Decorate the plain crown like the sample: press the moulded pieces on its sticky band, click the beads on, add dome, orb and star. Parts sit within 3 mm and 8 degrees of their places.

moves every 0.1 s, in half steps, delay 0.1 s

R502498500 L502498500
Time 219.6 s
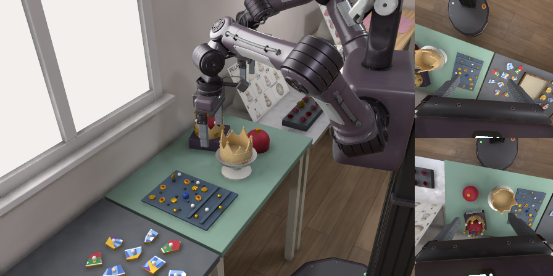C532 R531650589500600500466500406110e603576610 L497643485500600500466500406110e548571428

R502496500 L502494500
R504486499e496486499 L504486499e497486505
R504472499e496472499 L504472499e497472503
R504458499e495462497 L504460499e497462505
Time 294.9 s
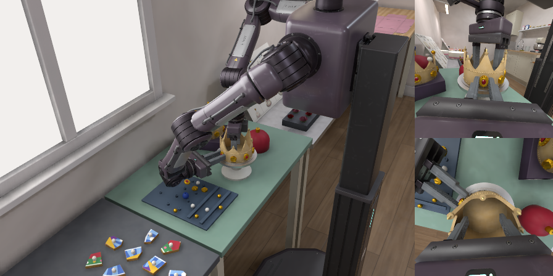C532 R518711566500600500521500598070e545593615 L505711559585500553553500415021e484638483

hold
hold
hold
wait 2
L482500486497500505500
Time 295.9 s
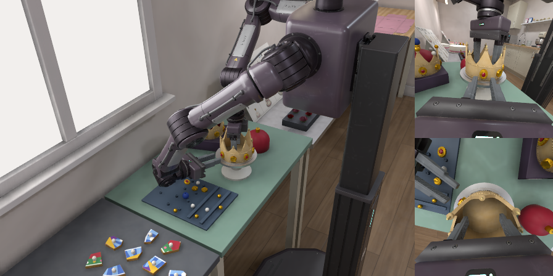C532 R518711566501600500522500598070e545593615 L497714553582520553555497417031e478626476

R504498499 L470540446450482562500
L472546447454480561500
L474548455460480555500
L482546471472486538500
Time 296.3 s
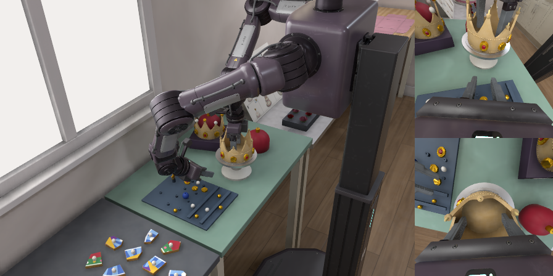C532 R518712566501600500523500597080e545593615 L489725540550574546570498428031e474611465

L491542488487492522500
L499526494494496510500
hold
L502498501
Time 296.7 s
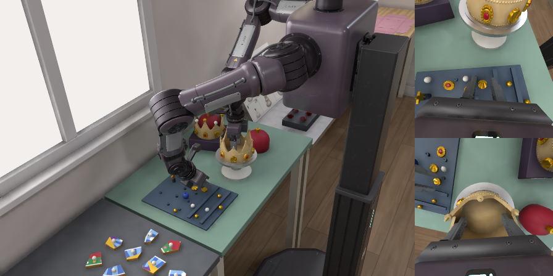C532 R518712566501600500523500597080e545593615 L488731538541581543573500431031e475612465

hold
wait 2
L500500502
L501504504
L503512503
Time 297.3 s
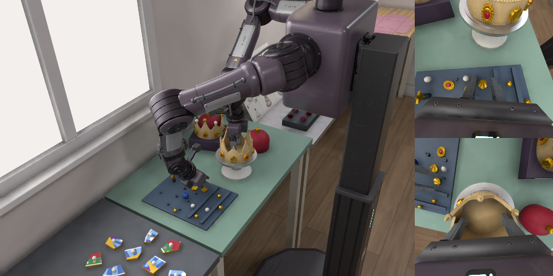C532 R518712566501600500523500597080e545593615 L488731538541581543573500431031e474612466

L502516501
L502514500
L502510500
hold
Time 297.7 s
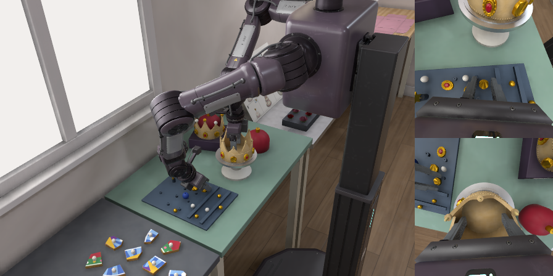C532 R518712566501600500523500597080e545593615 L488735539541581543573500431031e475614467

hold
hold
L502498501500500502497
hold
L504498501500500500500
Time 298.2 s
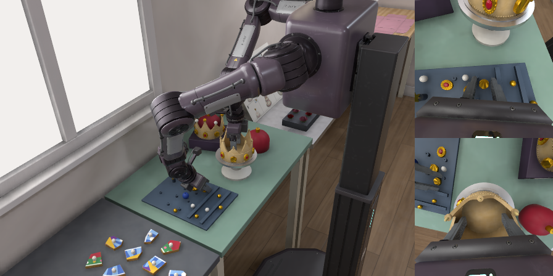C532 R518712566501600500523500597080e545593615 L488735539540581543573500431031e475614467

hold
L502500500500500500497
hold
L502500500500500500497
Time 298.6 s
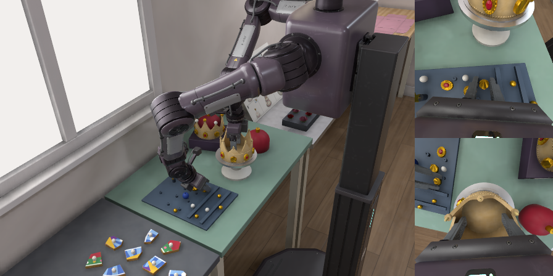C532 R518712566501600500523500597080e545593615 L488735539540581543573500431025e475614467

hold
L504500499500500500497
hold
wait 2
R502498501499480502500e503500505 L504484499495492497500
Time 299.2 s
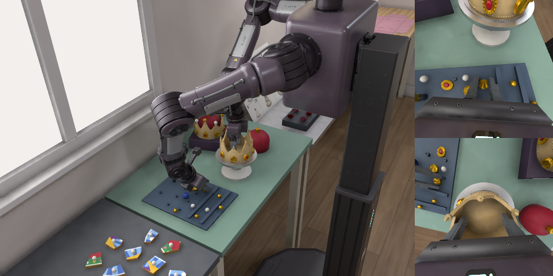C532 R518712566501600500523500597080e545593615 L488735539540581543573500431022e475615467

R502498501499460502500e504508507 L506468500492480492500
R504498501500450500500 L509462504487462483500
R504498499500444500500e500504498 L515466502483444473500
R504498499500438500500e500506502 L517470502480434468500
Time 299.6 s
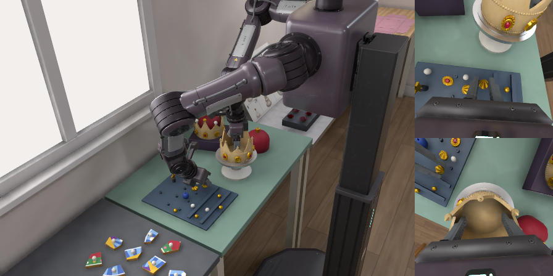C532 R518712566500600500486500599080e546594616 L489728539538580547588484455022e476612460

R502498500500434500500 L519472503479432464500
R502498501500432500500e498500499 L520476505480432462500
R502496501500430500500 L519478503480430462500
R502498501500432500500e499500502 L519478503481430459500
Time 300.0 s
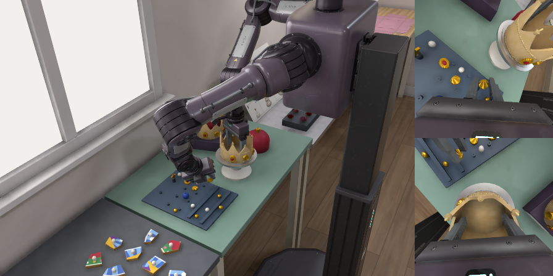C532 R518712566501600500439500579080e545593615 L493723540534577553589455508022e480613451

R504498499500434500500e500504502 L519478503483432457500
R504498501500436500500 L519482503483434457500
R502496501500440500500e500502502 L521482503482434455500
R502496501500448500500 L521482503484434452500
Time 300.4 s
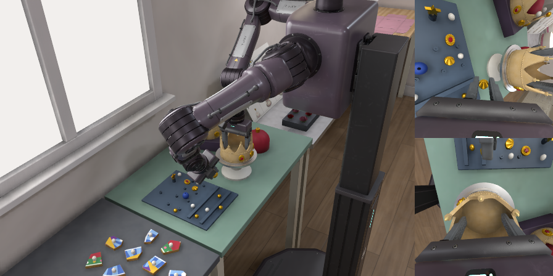C532 R518711566501600501409500541080e545593615 L497718540530574560553435554022e484614444

R502498501498456500490 L521484503486434452500
R502498500500474500500 L521486503488436452500
L523486502487436450500
L525488502489438447500
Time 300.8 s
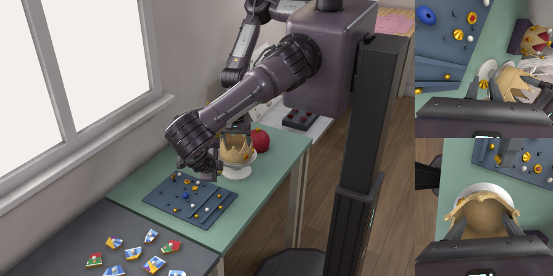C532 R518712566501600501402501521080e545592614 L501715541526570567494432573022e487615439

L526490504491440447500
L526492506490440445500
L528492505490440445500
L528494505492442442500e507508496
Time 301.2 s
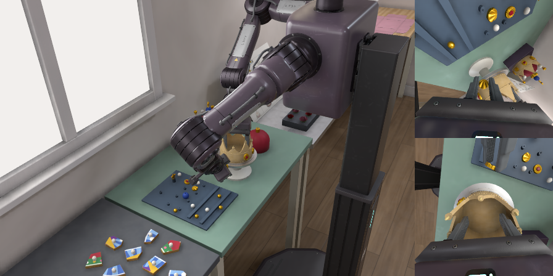C532 R518711566501600500402501521070e545592614 L507714542521564574431457558022e491616436

L531496507492444442500e506510499
L532496511494448444500e506514500
L531498515495452448500
L524498521497466464500
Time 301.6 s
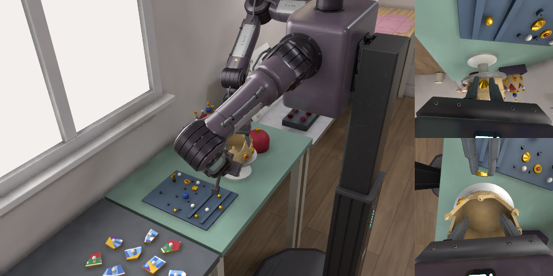C532 R518711566501600501402501521070e545592614 L513713544518560578405490530022e492619436

L514498523497482480500
L508498515499492490500
L503500505
hold
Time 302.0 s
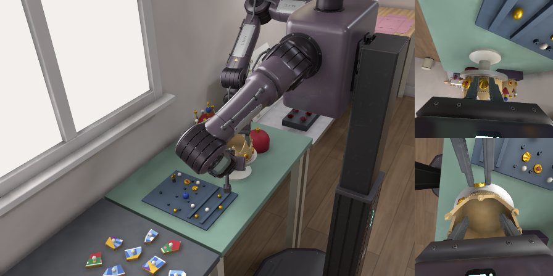C532 R518711566501600501402501521070e545592614 L514713547517559579402500521022e492621437

hold
L501498504499502502500
L500498506
L501498510
L503500512
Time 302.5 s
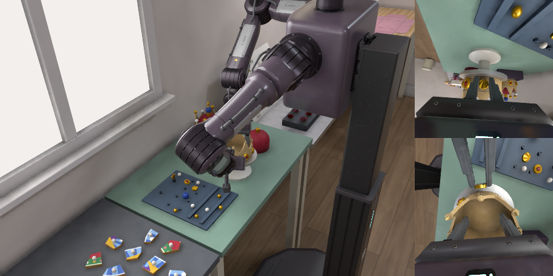C532 R518711566501600501402501521070e545592614 L514713548517559579402500522022e492622438

L505500511
L506498507
L505498505
hold
